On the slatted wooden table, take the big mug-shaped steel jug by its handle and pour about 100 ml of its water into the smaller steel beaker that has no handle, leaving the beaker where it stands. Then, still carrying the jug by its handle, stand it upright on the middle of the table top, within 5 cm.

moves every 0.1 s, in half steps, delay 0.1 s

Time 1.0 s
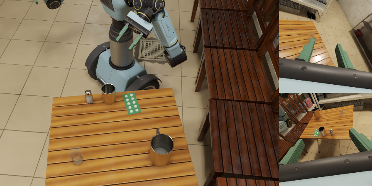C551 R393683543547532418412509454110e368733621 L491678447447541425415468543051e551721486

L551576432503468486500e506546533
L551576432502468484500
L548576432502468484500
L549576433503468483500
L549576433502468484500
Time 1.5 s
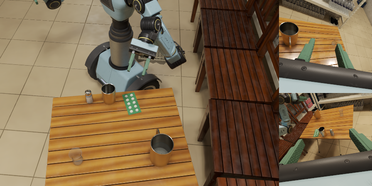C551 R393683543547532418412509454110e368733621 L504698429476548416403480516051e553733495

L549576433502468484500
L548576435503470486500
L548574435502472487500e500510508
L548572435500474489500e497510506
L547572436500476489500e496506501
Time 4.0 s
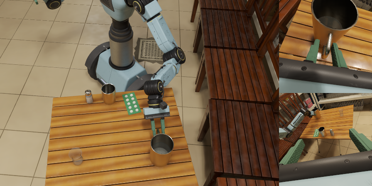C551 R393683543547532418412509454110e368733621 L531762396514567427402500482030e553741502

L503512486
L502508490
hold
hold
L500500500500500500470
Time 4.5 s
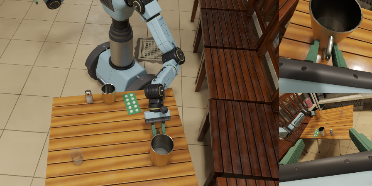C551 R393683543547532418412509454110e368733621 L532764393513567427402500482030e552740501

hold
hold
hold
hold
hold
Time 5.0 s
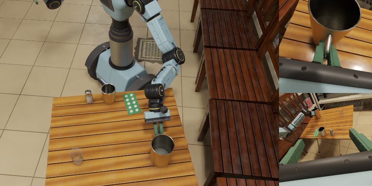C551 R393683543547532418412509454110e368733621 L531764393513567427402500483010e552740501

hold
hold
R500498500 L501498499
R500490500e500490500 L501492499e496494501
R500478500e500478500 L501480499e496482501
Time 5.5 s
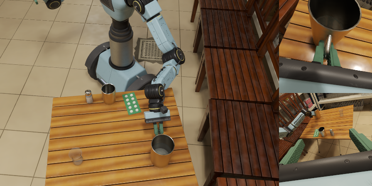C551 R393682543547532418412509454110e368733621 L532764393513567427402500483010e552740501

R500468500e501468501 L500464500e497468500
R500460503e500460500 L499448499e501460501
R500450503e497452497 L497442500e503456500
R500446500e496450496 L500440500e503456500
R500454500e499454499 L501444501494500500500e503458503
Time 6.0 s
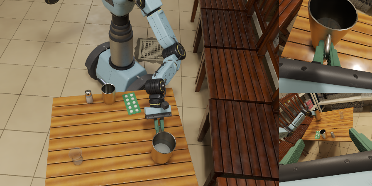C551 R393672543547532418412509454110e368724621 L531754393513568428402500482010e552732500

R500460500e501458501 L500450500e501460504
R500456503e500456500 L499450501e501458501
R499458501e500458500 L499454501496500498500e500458500
R499458501e500458500 L500452500e500458500
R500458500e500460500 L500454500e500460500
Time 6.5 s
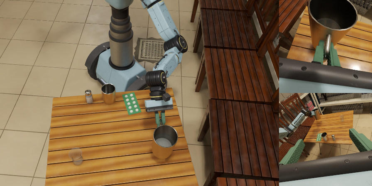C551 R393660543547532418412509454110e368711620 L532742393513567427402500482010e552720500

R501460501e500460500 L500456500e499460501
R501456501e500456500 L499452501e500458500
R499456501e500456500 L499452501e500458500
R499458501e500458500 L499452501e500458500
R499458501e500458500 L501454501e500460500
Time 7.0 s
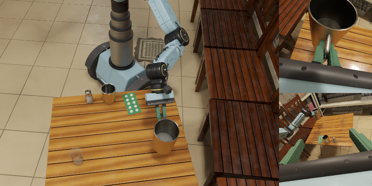C551 R393649543547532418412509454110e368700620 L531731393513567427402500482010e552708500

R500460503e501460501 L501456501e499460501
R501456501e500456500 L500452500e499458501
R500458500e500458500 L499452501e500458500
R499460501e500460500 L499454501e500458500
R499468501e504466504 L500462503e497462503
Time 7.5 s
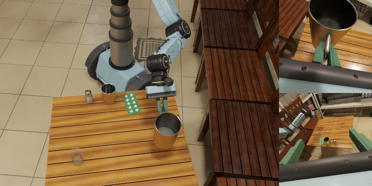C551 R393637543547532418412509454110e368688620 L532719393513567427402500482010e552697500

R500476503e504474504 L501474501e497472503
Re503488503 L500486500e496486501
hold
R500498500
hold
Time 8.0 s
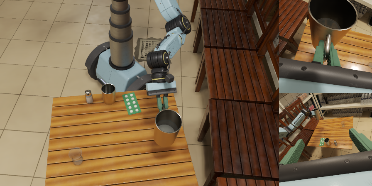C551 R393633543547532418412509454110e369683621 L532715393513567427402500482010e552691501

hold
L498496510
L495500521
L488508539
L483514555497502500500
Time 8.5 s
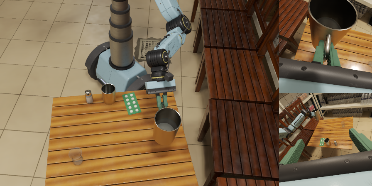C551 R393633543547532418412509454110e368683621 L531716396513567427402500482010e552692503

R499500501 L477524574497504500500
L476526587497504500500e513538568
L471530597497504500500e510538574
L470530596497504500500e510532577
L468532597497506500500e507526577
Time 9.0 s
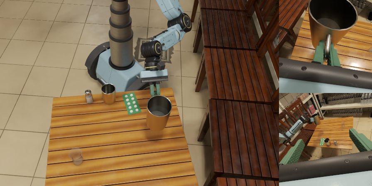C551 R393633543547532418412509454110e368683621 L525723418511566426401500485010e556700518

L467532598500506500500e504524576
L465530600503506500500e503518572
L464526598506506500500e501514568
L463522600510506502500e502508559
L462520602516506502500e500506552
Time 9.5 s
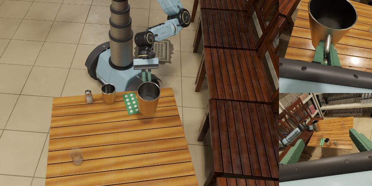C551 R393633543547532418412509454110e368683621 L516731444508570429401501490010e558706538

L462518602520506503500e498504547
L461518604521506502500e496504542
L458516604524506502500e492504535
L453516604525506503500e484508529
L443516596527506502500e473516518
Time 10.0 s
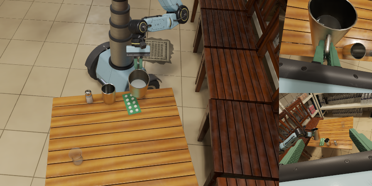C551 R393633543547532418412509454110e368683621 L506736471503584445400500495010e557707550

L433516589525506501500e459524506
L422516578525506501500e442530495
L412516567525504501500e428534486
L404516553524504502500e414534477
L404514539521502502500e411530477
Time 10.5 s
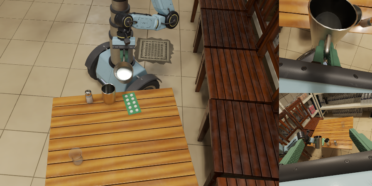C551 R393633543547532418412509454110e368683621 L486741492501595468400500498010e545714550

L416512528516502502500e420522480
L432510521510502502500e437514489
L453506515506500500500
L470502509503500500500
L486498505
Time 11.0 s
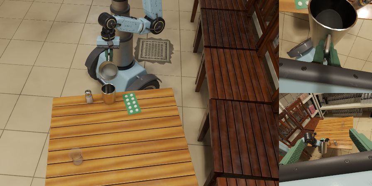C551 R392633543547532418412509454110e368683621 L468744498500598479400500499010e526719546

hold
L500496500
L500498500500500500500
L501496499501500501500
L506490492507500502500
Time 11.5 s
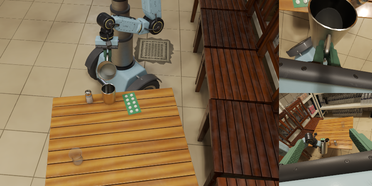C551 R392633543547532418412509454110e368683621 L467745498500598480400500499010e525719546

L509484483513500502500e521490435
L506480477516502502500e562464366
L515482478516500499500e575442345
L517484481517498498500e549450389
L510484485523498498500e514470437
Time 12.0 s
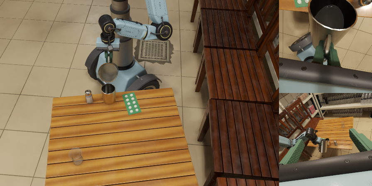C551 R393633543547532418412509454110e368683621 L469741494499600493400499500010e534713524

L506480486528500501500e500480453
L503482486528500501500e498478455
L503486492524500499500e501478460
L500488494518500499500e502480468
L502490496514498500500e505484476
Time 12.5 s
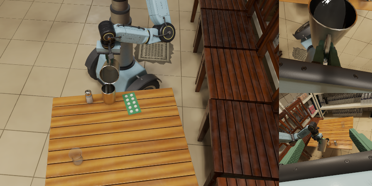C551 R393633543547532418412509454110e368683621 L470738491499599515400499500010e536706510

L500492497510498502500e505486482
L500494497506500500500e505488485
L500494497504500499500e505488485
L500494497504500499500e506488486
L500496497503500500500e507488485
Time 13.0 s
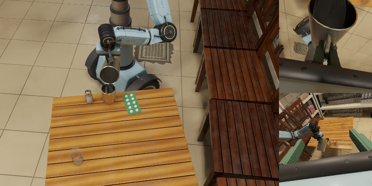C551 R392633543547532418412509454110e368683621 L470737490499597524400499499010e537703505

Le509488486
L500496500501500501500
hold
Le503494494
L501498501e507488490
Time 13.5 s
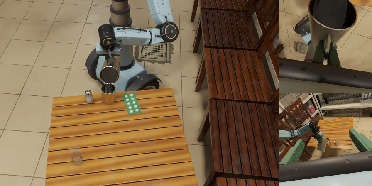C551 R393633543547532418412509454110e368683621 L470737490498597526400498499010e538700503

L500500503494500500500e513484488
L500502506486500500500e519480485
L501506507477500500500e522476485
L501510507472500499500e520480492
L500512514469500499500e514494503
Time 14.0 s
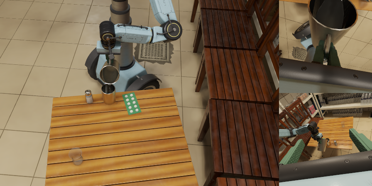C551 R392633543547532418412509454110e368683621 L470738491499599513400499499010e542696500

L500514523469500499500
L499516525469500499500
L499518525473502501500
L500514523480502500500
L500510517487500498500
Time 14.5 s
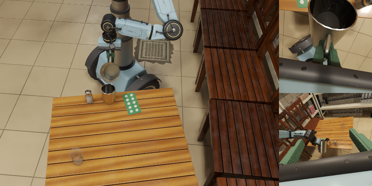C551 R393633543547532418412509454110e368683621 L470743497499599485400499500010e545697503

L498504510493500501500
L500500503496500501500
hold
L500496500
hold
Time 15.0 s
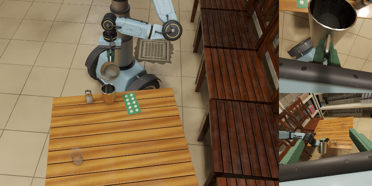C551 R393633543547532418412509454110e368683621 L470745498499598480400499500010e544698504

hold
L502488496497500500500
L503476489494500500500
L505456479490500498500
L506440469484500498500
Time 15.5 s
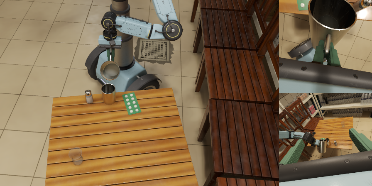C551 R392633543547532418412509454110e368683621 L470743497499598479400499500010e545698504

L509424452477500500500
L513416435469500499500
L515436414463500499500e513464471
L516466398463500499500
L521494389463500499500
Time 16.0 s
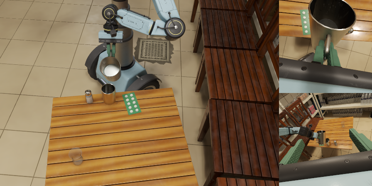C551 R392633543547532418412509454110e368683621 L473725479500589454400500500010e545690496

L519508387465500501500
L519514387466500499500
L518514389468500498500
L516512390469500499500
L516510390472500499500
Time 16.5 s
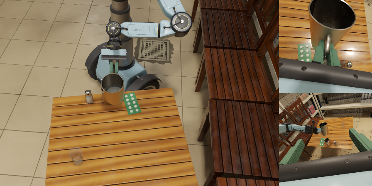C551 R392633543547532418412509454110e368683621 L478728449500571430400500500010e552681492

L516508390475500499500
L518506389476500498500
L518504391483500500500
L518508394
L517532408
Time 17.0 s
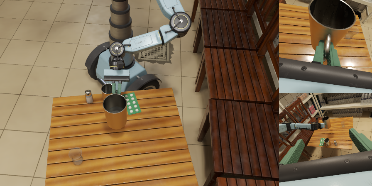C551 R393633543547532418412509454110e368683621 L482731420500557418400500500010e550680490

L514560428
L506586461
L503596486
L500594500497500500500
L500580503
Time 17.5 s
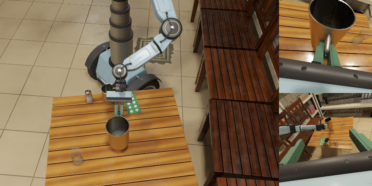C551 R393633543547532418412509454110e368683621 L485750406500557418400500500010e541688491

L498558504
L498542504
L500526503499500499500
L501514501
L500510503
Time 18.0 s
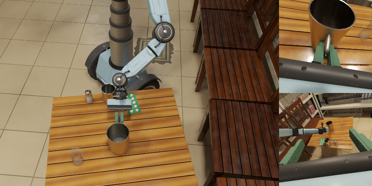C551 R393633543547532418412509454110e368683621 L484762407500556417400500500010e534695495

hold
hold
L500500500500500500500
hold
hold
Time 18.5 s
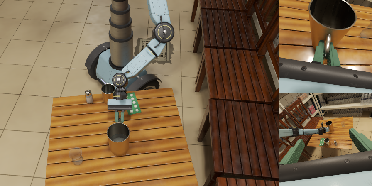C551 R393633543547532418412509454110e368683621 L485763407501556417400500499010e534695495

hold
L500498500
hold
hold
hold
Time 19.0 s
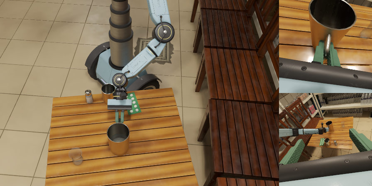C551 R393633543547532418412509454110e368683621 L485763407501556417400500499010e534695495

L500498500500500500530
L500500500
hold
hold
hold
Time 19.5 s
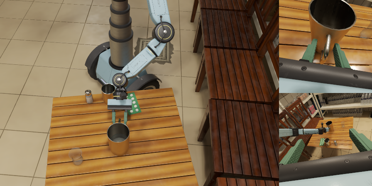C551 R393633543547532418412509454110e368683621 L485763407501556417400500499040e534695495

L500500506
L497498514501500499500
L499486528
L499468545
L499446554
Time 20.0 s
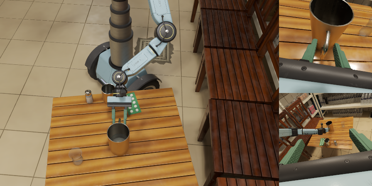C551 R392633543547532418412509454110e368683621 L485761411501556417400501499040e536695495

L499426554
L500418544
L501422530
L500440517
L500460508
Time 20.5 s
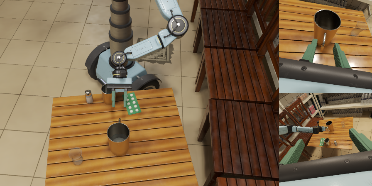C551 R393633543547532418412509453110e368683621 L485741423501556417400500499040e549686494

L498480504
hold
hold
hold
hold
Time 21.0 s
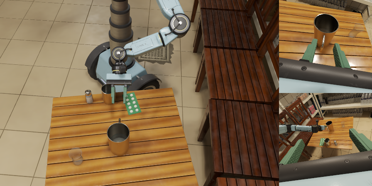C551 R393633543547532418412509454110e368683621 L484738423501556417400501499040e551683493

hold
hold
hold
hold
hold
